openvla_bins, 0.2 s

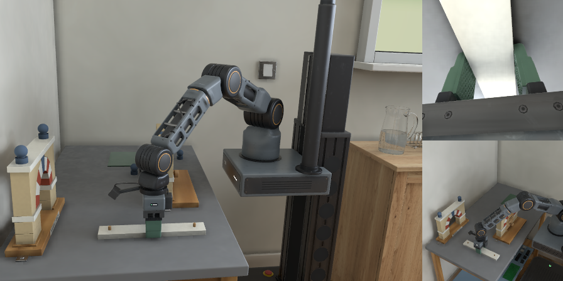R -152 229 1055, -5 97 25, -17 -26 95, 48. Base. Camera 510, 5 -97 -25

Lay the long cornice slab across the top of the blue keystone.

128 128 128 128 128 128 102 128 128 128
